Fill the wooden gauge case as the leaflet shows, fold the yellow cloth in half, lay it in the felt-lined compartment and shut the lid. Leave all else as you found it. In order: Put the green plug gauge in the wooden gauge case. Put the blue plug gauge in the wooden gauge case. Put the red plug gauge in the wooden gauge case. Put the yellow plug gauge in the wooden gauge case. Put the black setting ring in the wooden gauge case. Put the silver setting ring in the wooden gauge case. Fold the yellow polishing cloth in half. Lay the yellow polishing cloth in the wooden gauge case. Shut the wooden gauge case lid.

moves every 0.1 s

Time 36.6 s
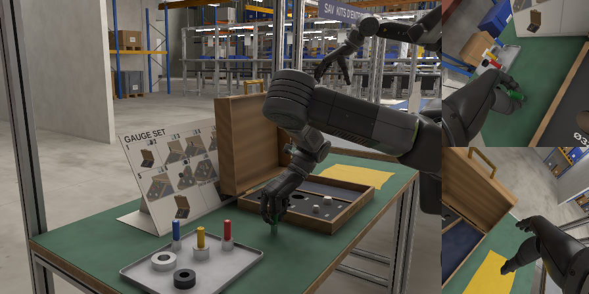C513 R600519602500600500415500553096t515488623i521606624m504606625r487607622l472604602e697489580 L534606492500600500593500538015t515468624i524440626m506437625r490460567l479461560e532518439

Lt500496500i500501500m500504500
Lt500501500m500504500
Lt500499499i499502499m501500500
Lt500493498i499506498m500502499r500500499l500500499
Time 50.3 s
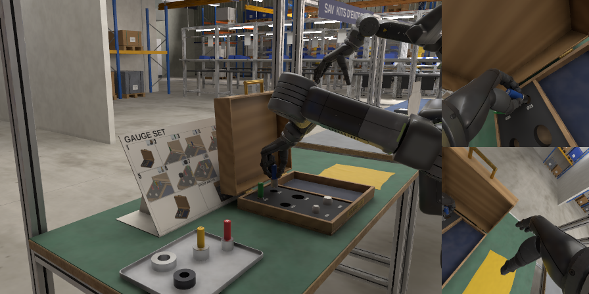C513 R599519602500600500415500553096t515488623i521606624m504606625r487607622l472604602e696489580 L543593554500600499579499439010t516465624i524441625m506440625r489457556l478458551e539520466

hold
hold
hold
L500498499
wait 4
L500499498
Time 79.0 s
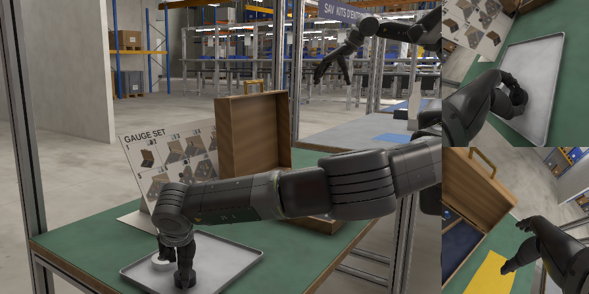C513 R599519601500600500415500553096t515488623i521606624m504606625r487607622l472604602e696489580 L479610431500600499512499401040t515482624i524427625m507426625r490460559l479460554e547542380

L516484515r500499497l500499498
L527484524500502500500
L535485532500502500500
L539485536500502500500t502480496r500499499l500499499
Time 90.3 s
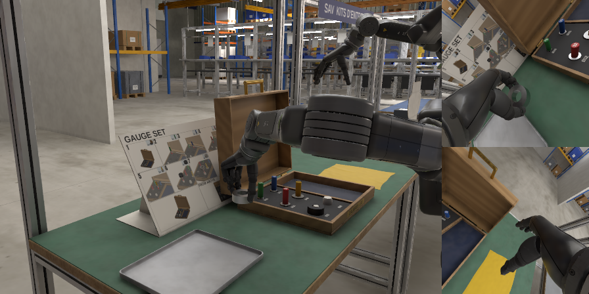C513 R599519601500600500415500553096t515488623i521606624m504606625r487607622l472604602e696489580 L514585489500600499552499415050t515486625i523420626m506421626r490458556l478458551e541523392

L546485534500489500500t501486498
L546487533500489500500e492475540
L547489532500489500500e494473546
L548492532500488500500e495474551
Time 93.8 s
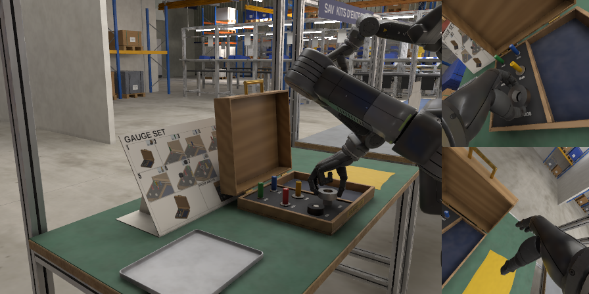C513 R600519602500600500415500553096t515488623i521606624m504606625r487607622l472604602e696489580 L579599524499600499592501461050t516486624i524420625m507421625r490458556l478458551e550508475

L500513499
L500510499e498514506
L500505499e497511503
Lt500483497
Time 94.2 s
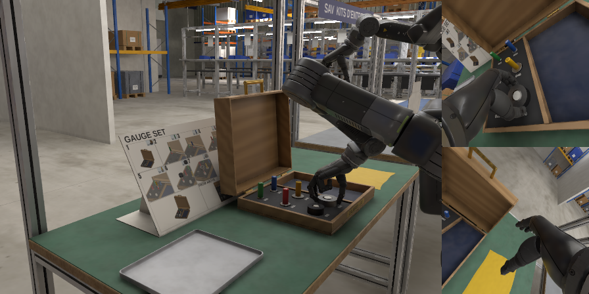C513 R600520602500600500415500553096t515488623i521606624m504606625r487607622l472604602e696489580 L579604524499600499592501461050t516486624i524420625m507421625r490458556l478458551e549513477

L500499498
hold
Lt500487499i499506500m500506499
L500498499t500496500i500502500m500502500
L500496499t500501500i500499500m500499500
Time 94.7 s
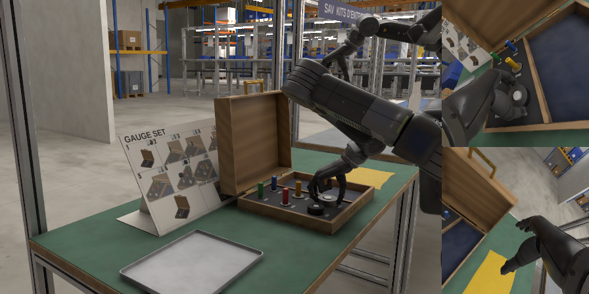C513 R600520602500600500415500553096t515488623i521606624m504606625r487607622l472604602e696489580 L579604524499600499592500461052t516487625i524420626m507420625r490458556l478458551e549513477

L500494499t500501500m500499500
L500491499t500502500i500498500m500498500
L500486499499501500500t500502500i500498500m500498500
L500480502499504500500t500506500i500495500m500495500r500501501l500501501
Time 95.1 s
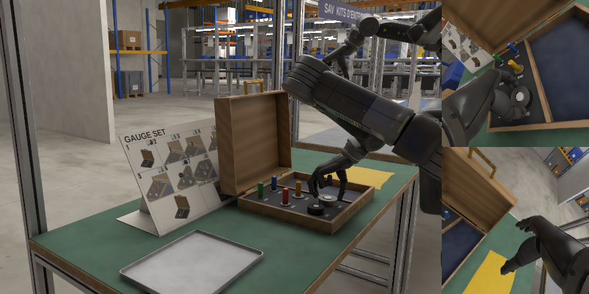C513 R600519602500600500415500553096t515488623i521606624m504606625r487607622l472604602e696489580 L579599524499600498592500460057t516489624i524417626m507418625r490458556l478458551e549511475

L498473510500509500500t500509500i500491500m500491500r500503503l500500503
L496469519500514500500t499507500r500502506l500501504
L493472527500517500500i499496500l501503504e497488485
L490478533500518499500l501502504e498494490
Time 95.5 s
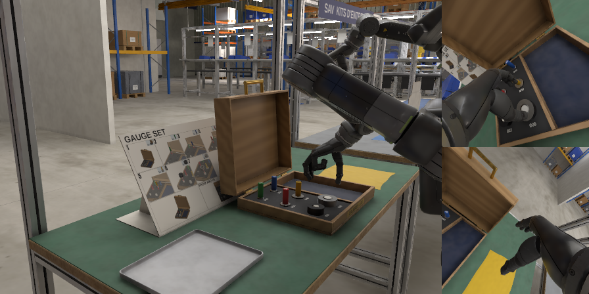C513 R600519602500600500415500553096t515488623i521606624m504606625r487607622l472604602e696489580 L577588533499600498581500442072t515497625i524409626m507410625r490460562l478461556e548506469

L488486536501518499500r500500502l501501504
L486492537501518499500r500500502
L485499536501519500500r500500502
L484502534501519500500r500500502
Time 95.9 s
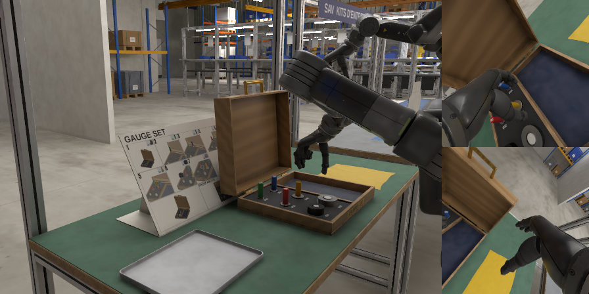C513 R600519602500600500415500553096t515488623i521606624m504606625r487607622l472604602e696489580 L571586549499600499563499422073t515497624i523409626m507410625r490460564l479461559e545508468

L485506532501518500500r500500502
L486507530501517500500e497514507
L490507524501513500500
L493504517501509500500
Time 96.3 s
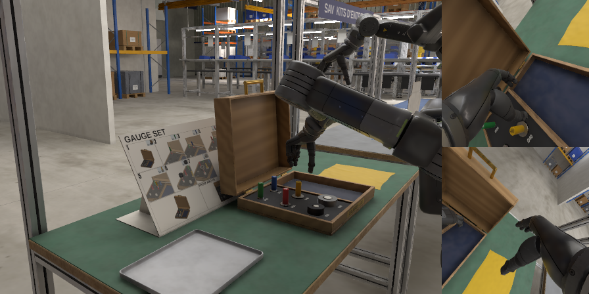C513 R599519602500600500415500553096t515488623i521606624m504606625r487607622l472604602e696489580 L566588560499600499545500411073t515497624i523409626m507410625r490460566l479461559e544514470

L497503509
hold
hold
L500499498500501500500
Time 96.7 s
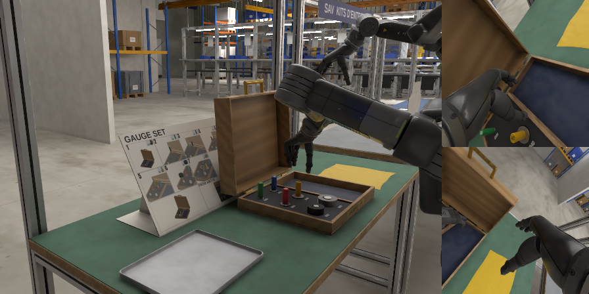C513 R600519602500600500415500553096t515488623i521606624m504606625r487607622l472604602e696489580 L565589562499600499543500410073t515497624i523409626m507410625r490460566l479461559e544516471

hold
hold
hold
B499496501
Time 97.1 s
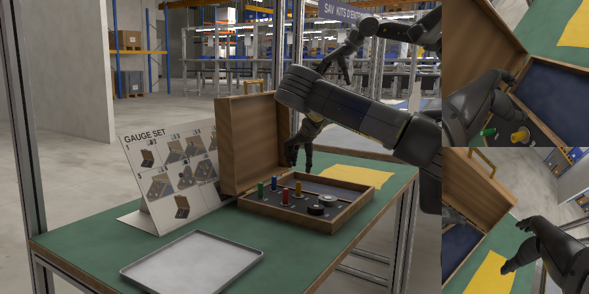C513 R599519602500600500415500553096t515488623i521606624m504606625r487607622l472604602e696489580 L565589562499600499542500409073t515497624i523409626m507410625r490460566l479461559e544516471

B497489502
B495480503
B493472504
L503499501 B491465505
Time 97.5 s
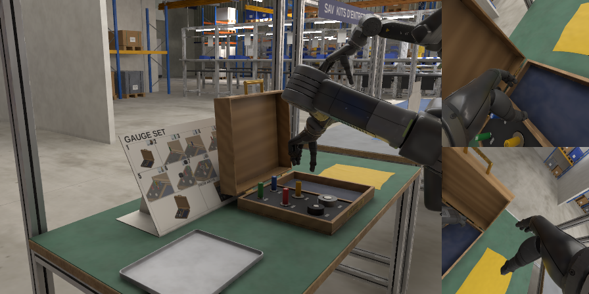C513 R605519607500600500414500552096t515488623i521606624m504606625r487607622l472604602e701489586 L571589568499600499543500410073t515497624i523409626m507410625r490460566l479461559e549516476

B489459506
B488453507
B487447508
B486443508
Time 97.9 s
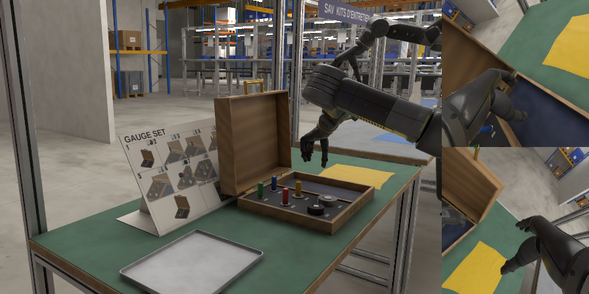C513 R617519621500600500413500550096t515488623i521606624m504606625r487607622l472604602e713489601 L584589581499600499545500411073t515497624i523409626m507410625r490460566l479461559e563516488

B485440509
B485437509
L501499499 B485436509
B484436509
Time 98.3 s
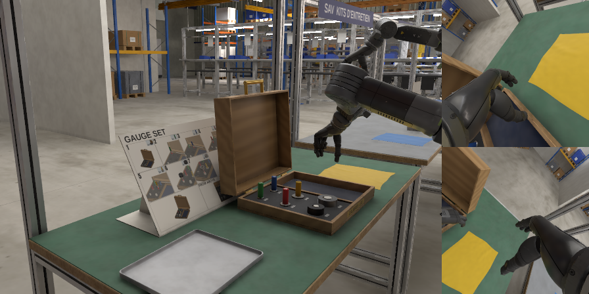C513 R633520640500600500412500548096t515488623i521606624m504606625r487607622l472604602e729489622 L601589599499600499547500412073t515497624i523409626m507410625r490460566l479461559e582516505

B484439510
B485440509
B486444508
B487449507
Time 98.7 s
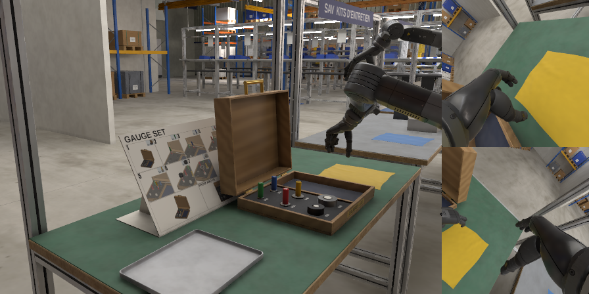C513 R647519658500600500411500545096t515488623i521606624m504606625r487607622l472604602e743489642 L616589615499600499550500413073t515497624i523409626m507410625r490460566l479461559e600516521

B489454507
B490460506
B492467505
B493474504
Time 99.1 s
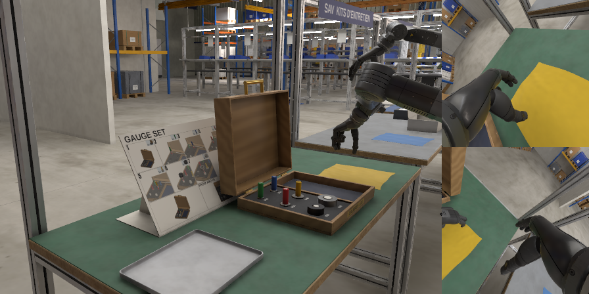C513 R656520669500600499410500544096t515488623i521606624m504606625r487607622l472604602e753489656 L625589626499600499551500414073t515497624i523409626m507410625r490460566l479461559e612516532

B495482503
B497490502
hold
hold
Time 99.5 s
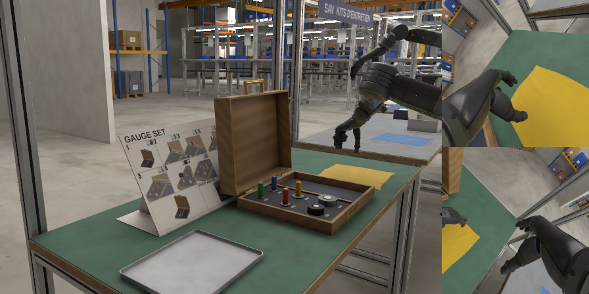C513 R657519671500600500410500543096t515488623i521606624m504606625r487607622l472604602e756488660 L627589628499600499551500414073t515497624i523409626m507410625r490460566l479461559e615516535

hold
hold
hold
hold
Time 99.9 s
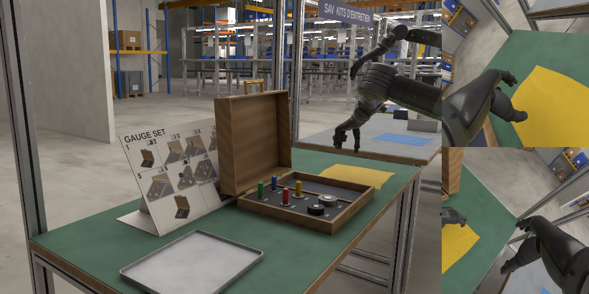C513 R657520672500600499410500543096t515488623i521606624m504606625r487607622l472604602e756489660 L627589629499600499552500414073t515497624i523409626m507410625r490460566l479461559e615516536

hold
hold
hold
R501499498499500501500
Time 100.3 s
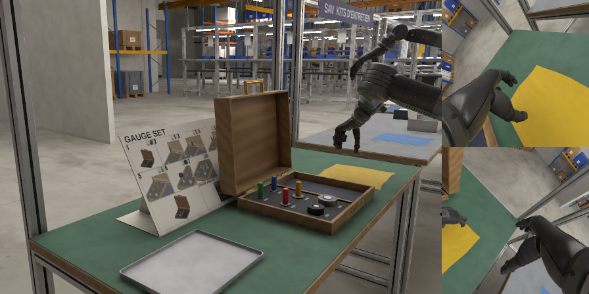C513 R657519671500600500410500543096t515488623i521606624m504606625r487607622l472604602e756489660 L627589628499600499552500414073t515497624i523409626m507410625r490460566l479461559e615516536

R501499497497501502500
R500499494493502504500e505503501
R499499491490502506500e507504501
R499499488486503508500e510507502
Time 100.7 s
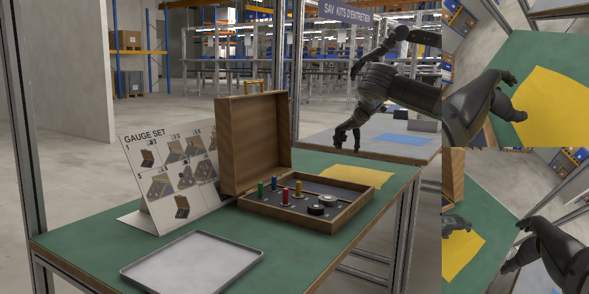C513 R657520669493599488411499546096t515488623i521606624m504606625r487607622l472604602e758490661 L627589629499600499551500414073t515497624i523409626m507410625r490460566l479461559e615516536

R499498485482504510500e512510504
R498495483477505512500e514512504
R497492481473506514500e515514505
R497488481469507515500e516517505
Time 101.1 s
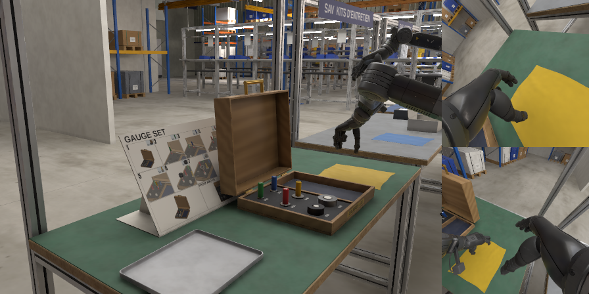C513 R655517661474586457415501553096t515488623i521606624m504606625r487607622l472604602e763495662 L627589629499600499551500414073t515497624i523409626m507410625r490460566l479461559e615516536

R497483481465508516500e517520506
R497478484462509516500e517522507
R497473487457509517500e517524508
R498469492453510516500e516527508
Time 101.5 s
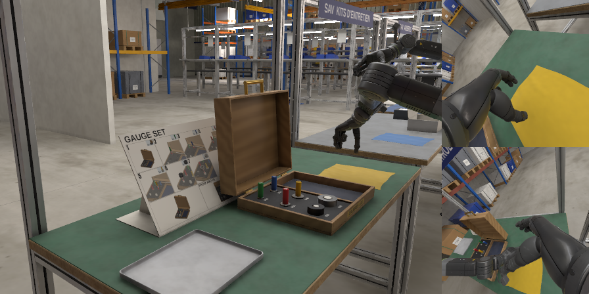C513 R653506654451541423420515559096t515488623i521606624m504606625r487607622l472604602e770503665 L627589628499600499551500414073t515497624i523409626m507410625r490460566l479461559e615516536

R500467500449510515500e514529509
R501466508445509514500e512531510
R502468516441508513500e509532510
R501476524439507510500e506534511
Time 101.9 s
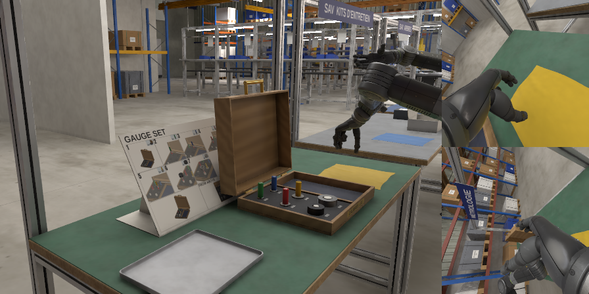C513 R652490659440467428422544544096t515488623i521606624m504606625r487607622l472604602e775515668 L627589628499600499552500414073t515497624i523409626m507410625r490460566l479461559e615516536

R500485530437506507500e502534511
R497496533435504504500e499534512
R493510533434501501500e495533512
R487524530434499497500
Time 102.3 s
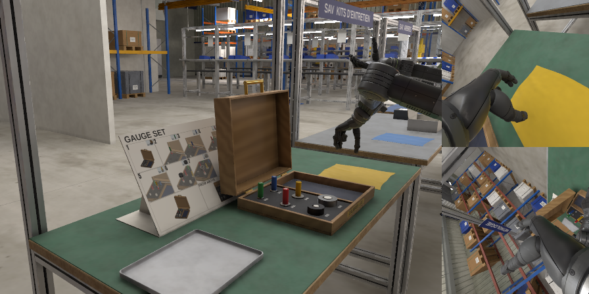C513 R650489676439422487422562495096t515488623i521606624m504606625r487607622l472604602e775528673 L627589628499600499551500414073t515497624i523409626m507410625r490460566l479461559e615516536

R482538522435498493500
R481551515439501488500
R483562506444504482500
R488572498447505477500e491510506
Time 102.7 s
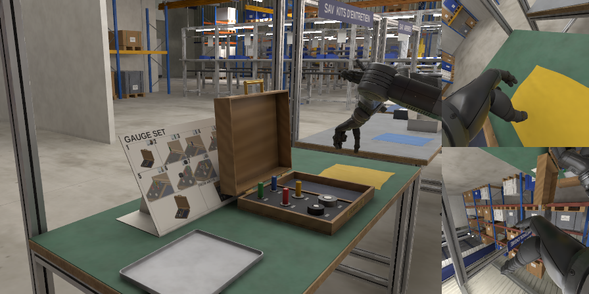C513 R642518684425461553434548442096t515488623i521606624m504606625r487607622l472604602e769539678 L627589628499600499552500414073t515497624i523409626m507410625r490460566l479461559e615516536

R493579490447505475500e491510505
R498581483447505474500e490510505
R503580474449504473500
R509573465454503472500
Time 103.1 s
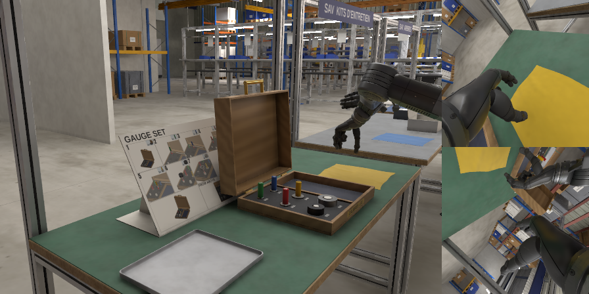C513 R642550676425526561443524421096t515488623i521606624m504606625r487607622l472604602e765542680 L627589629499600499552500414073t515497624i523409626m507410625r490460566l479461559e615516536

R515565458458503471500e488508505
R521557453462503470500
R525546452467502471500e488506505
R528537454472502472500e490501504 Le501501501
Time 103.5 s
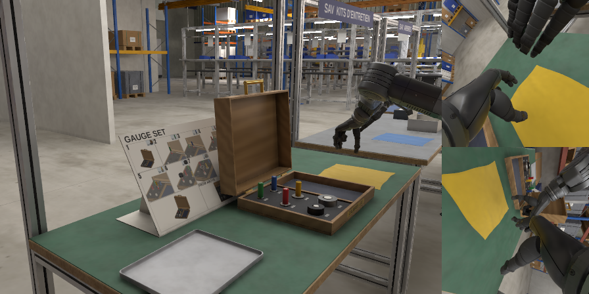C513 R654577654455583532446503416096t515488623i521606624m504606625r487607622l472604602e759546682 L627589628499600499552500414073t515497624i523409626m507410625r490460566l479461559e615516536

R529528457476501473500e490499504
R530521461479500475500e491500503
R528515466482500478500e493500503
R525509472486500481500
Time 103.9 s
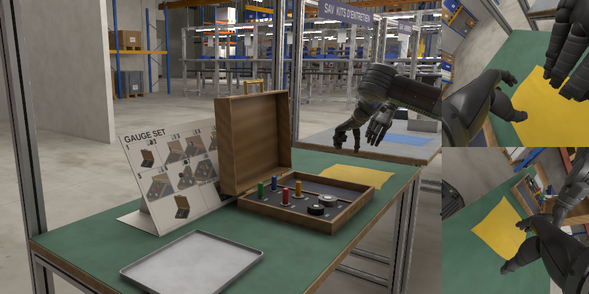C513 R665585641482598511446499416096t515488623i521606624m504606625r487607622l472604602e757546683 L627589629499600499551500414073t515497624i523409626m507410625r490460566l479461559e615516536

R522505477490499484500
R518503482492499487500
R512501487494500491500
R507500492497500494500
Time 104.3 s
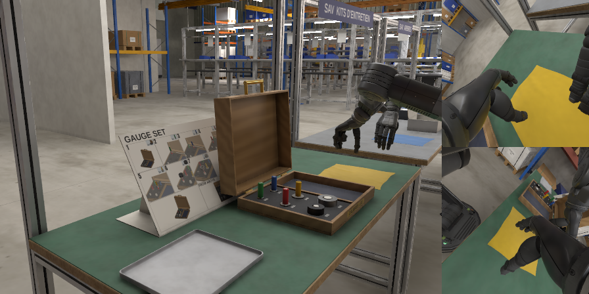C513 R673586634499600500446500416096t515488623i521606624m504606625r487607622l472604602e755546683 L627589628499600499551500414073t515497624i523409626m507410625r490460566l479461559e615516536

hold
hold
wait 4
R501498498
hold
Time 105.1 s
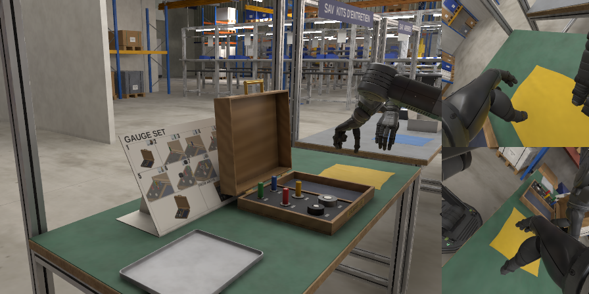C513 R673586634500600500447500415096t515488623i521606624m504606625r487607622l472604602e754546683 L627589629499600499552500414073t515497624i523409626m507410625r490460566l479461559e615516536

hold
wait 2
Ri501500500r500494501l500499501
Ri502500500m501500500r500467498l502482507
Rm502500500r502438474l505451500
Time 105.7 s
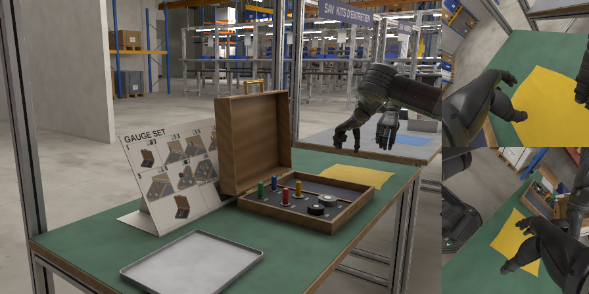C513 R673586633500600500447500416096t515488623i522605624m505606625r487584622l473593607e755546683 L627589629499600499552500414073t515497624i523409626m507410625r490460566l479461559e615516536

Ri502500500r502445453l507438474
Rr503470452l505457454
Rl503484459
Rr500499491l500499480
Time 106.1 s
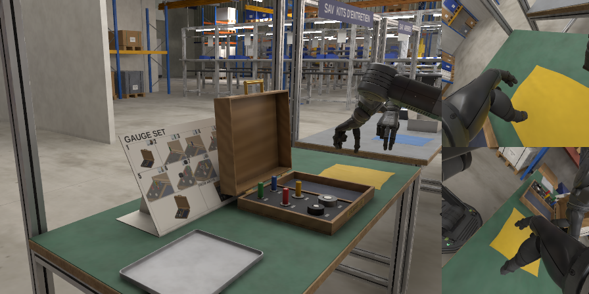C513 R673586633500600500447500416096t515488623i524605624m506606625r490540571l478538563e755546683 L627589629499600499552500414073t515497624i523409626m507410625r490460566l479461559e615516536

Rl500501494
R498500496500499500500t500505501i500492501m500495500r500501496l500501498 L499500501500502500500t500495500i500504500m500505500
R494502492500498500500t500510501i500486501m500489500 L494503505500507500500t500490500i500510500m500511500
R490504489499497500500t500511501i500486500m500488500 L491505509500512500500t500489500i500511500m500512500
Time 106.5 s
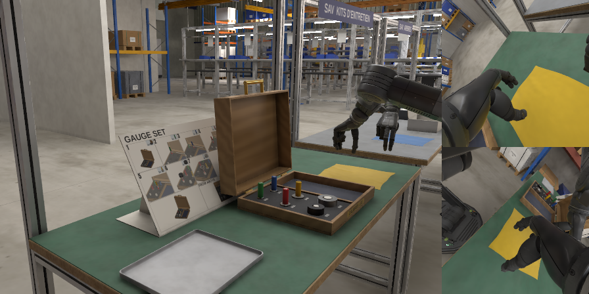C513 R671587631500600500449500414082t515497624i524592625m506597625r490541567l478539560e750547684 L625590631499600499543499410055t515489625i523418626m507419626r490460566l479461559e614519536

R488504487499497499500t500513500i500489500m500488500l501500500 L489506510500516500500t500491500i500509500m500505500
R488505485500497499500t500513500i500488500m500488500 L490505509501518500500t500497500m500503500
R488507481500496500500t500513500i500488500m500488500 L492504507501519500500t500497500
R488508478500496501500t500512500i500495500m500488500 L494502505501519500500i500502499m500504499e495515498
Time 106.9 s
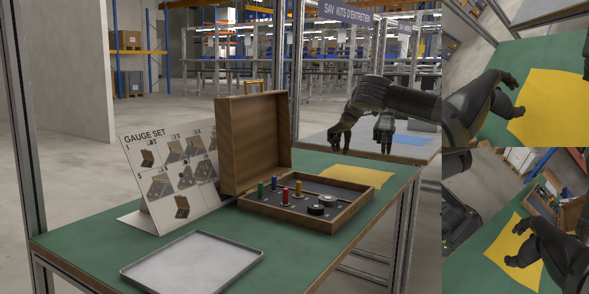C513 R666591624501600499453500412053t515512624i524579625m506582625r490541566l479539560e740550685 L621593634499600499518500402047t515484625i523423625m507422625r490460566l479461559e612526535

R487508477500496501500t500504500i500496500m500495500 L495502504501520500500t500499500i500501500m500501500e496515500
R487508477t500503500m500496500 L495501504501520500500
R488509478500498501500 L496502503500519500500i500499500
R490510478t500511499i499494499m500494499r500500498l500500498e478504499 L496502503500519500500
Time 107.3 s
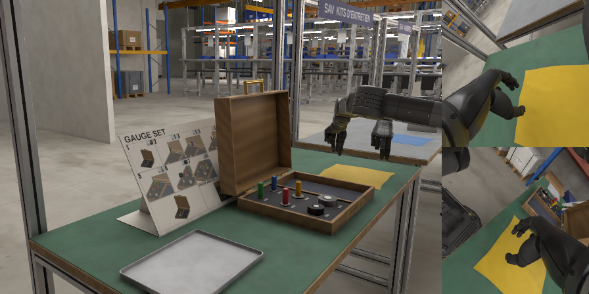C513 R661594616500600499456499410047t515515624i524577625m506578625r490541566l479539560e732553685 L620594636499600500494500400046t515484625i523423625m507423625r490460566l479461559e611531535

R491510478t499500500i500499500m501499500r500499500l500500499 L496503504500520500500
R492510481t500499500i500501500l500499500 L494504504500520500500
R494509486r500500501l500500501 L494505505500519500500
R496508491t500499500m500501500 L493506505500519500500
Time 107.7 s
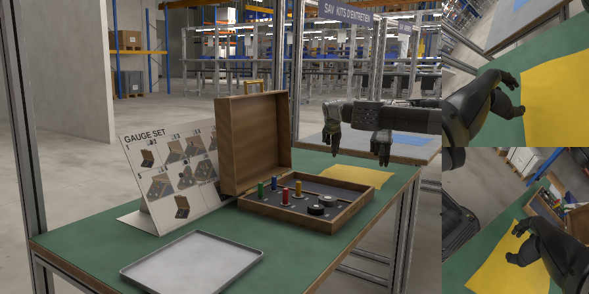C513 R658599610500600499456499410046t515516624i524577625m507577625r490540566l478539559e723555685 L617596639500600500467500406046t515484625i523423625m507423625r490460566l479461559e611541539

R497507493 L493508506500519500500
R498506494 L494511505500517500500
R499503496 L496511504500513500500
L497508502501508500500
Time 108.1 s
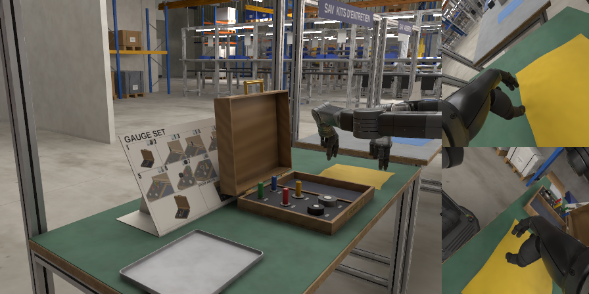C513 R657601608500600499456499410046t515516624i524577625m507578625r490540566l478539560e721557684 L615601641500600499447500415046t515484625i523423625m507423625r490460566l479461559e615549546

L499503500
hold
hold
hold
